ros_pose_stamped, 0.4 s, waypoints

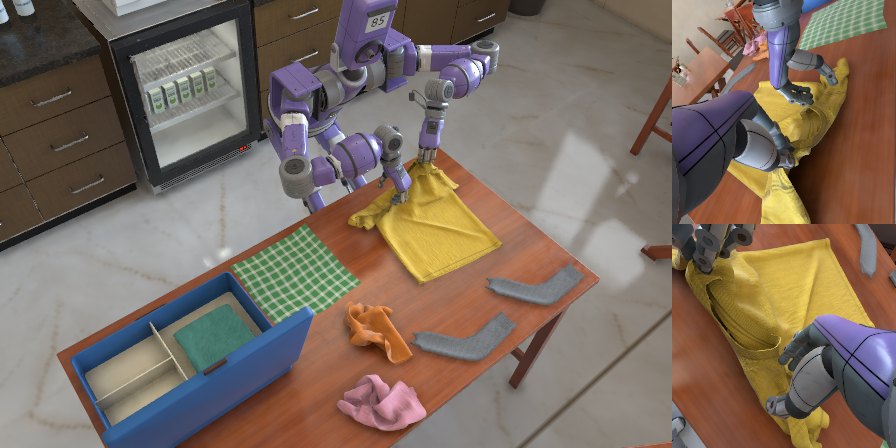R 423 -70 76, -35 -15 -92, 85 35 -38, 44, tips 15 18 124, 21 76 125, 4 76 125, -13 77 122. L 411 74 128, 0 0 -100, -67 75 0, 0, tips 15 -41 125, 21 -53 126, 3 -49 126, -13 -47 121. Base. Camera 1343 -1045 1486, -49 41 -77, 61 79 3
right_pose: {position: {x: 0.4233, y: -0.0704, z: 0.0761}, orientation: {x: -0.544, y: -0.816, z: 0.164, w: 0.107}}
right_gripper: {position: 0.0438}
right_thumb: {thumb_x: 0.0150, thumb_y: 0.0176, thumb_z: 0.1241}
right_index: {index_x: 0.0210, index_y: 0.0765, index_z: 0.1251}
right_middle: {middle_x: 0.0042, middle_y: 0.0763, middle_z: 0.1250}
right_ring: {ring_x: -0.0129, ring_y: 0.0765, ring_z: 0.1215}
left_pose: {position: {x: 0.4113, y: 0.0741, z: 0.1283}, orientation: {x: -0.356, y: 0.934, z: 0.000, w: 0.001}}
left_gripper: {position: 0.0000}
left_thumb: {thumb_x: 0.0146, thumb_y: -0.0410, thumb_z: 0.1254}
left_index: {index_x: 0.0206, index_y: -0.0528, index_z: 0.1264}
left_middle: {middle_x: 0.0031, middle_y: -0.0495, middle_z: 0.1255}
left_ring: {ring_x: -0.0129, ring_y: -0.0470, ring_z: 0.1212}
base: {forward: 0.0000, left: 0.0000, turn_left: 0.000}

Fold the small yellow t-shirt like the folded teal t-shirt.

right_pose: {position: {x: 0.4185, y: -0.0690, z: 0.0578}, orientation: {x: -0.547, y: -0.810, z: 0.175, w: 0.118}}
right_gripper: {position: 0.0439}
right_thumb: {thumb_x: 0.0151, thumb_y: 0.0178, thumb_z: 0.1241}
right_index: {index_x: 0.0209, index_y: 0.0765, index_z: 0.1251}
right_middle: {middle_x: 0.0042, middle_y: 0.0764, middle_z: 0.1249}
right_ring: {ring_x: -0.0128, ring_y: 0.0766, ring_z: 0.1215}
left_pose: {position: {x: 0.4111, y: 0.0741, z: 0.1274}, orientation: {x: -0.356, y: 0.934, z: 0.000, w: 0.001}}
left_thumb: {thumb_x: 0.0188, thumb_y: -0.0772, thumb_z: 0.1076}
left_index: {index_x: 0.0192, index_y: -0.0302, index_z: 0.1162}
left_middle: {middle_x: 0.0050, middle_y: -0.0398, middle_z: 0.1202}
left_ring: {ring_x: -0.0128, ring_y: -0.0472, ring_z: 0.1216}
base: {forward: -0.0005, left: 0.0000, turn_left: 0.000}
